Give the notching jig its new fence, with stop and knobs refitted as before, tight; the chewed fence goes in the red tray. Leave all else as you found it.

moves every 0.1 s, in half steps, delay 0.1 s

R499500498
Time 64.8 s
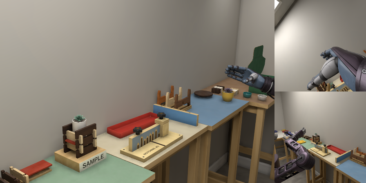C517 R599575551412490454460464584081t513490603i518589604m503590605r489590602l476588586e686602602

R499496498
R499488498e500488500
R498476497e500474500
R498464497e500462500
R498454497e500456500
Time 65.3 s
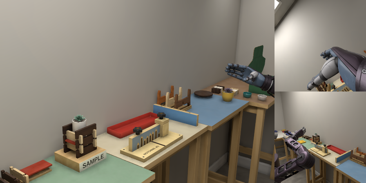C517 R599572551412490454460464584081t513490603i518589604m503590605r489590602l476588586e686598602

R499442498e501450497
R499446496e502450499
R499452496e502454499
R498460497e500458500
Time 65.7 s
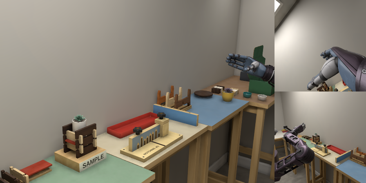C517 R599562551412490454460464584081t513490603i518589604m503590605r489590602l476588586e687589602

R497458499e500458500
R499456498e500456500
R499456498e500456500
R498456497e500456500
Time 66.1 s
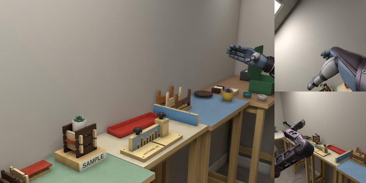C517 R599554551412490454460464584081t513490603i518589604m503590605r489590602l476588586e687582602

R498458497e498458501
R498458497e498456501
R499454498e500454500
R499456498e500454500
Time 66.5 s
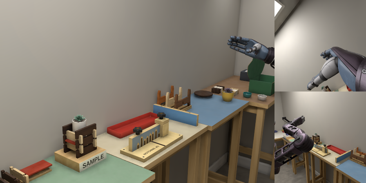C517 R599544551412490454460464584081t513490603i518589604m503590605r489590602l476588586e687571602

R499452498e500454500
R498454497e500454500
R498456497e500456500
R498462497e498458501
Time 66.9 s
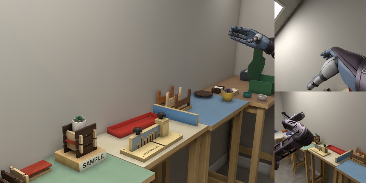C517 R599535551412490454460464584081t513490603i518589604m503590605r489590602l476588586e687562602

R499470498e498462504
R499480498e499474503
hold
hold
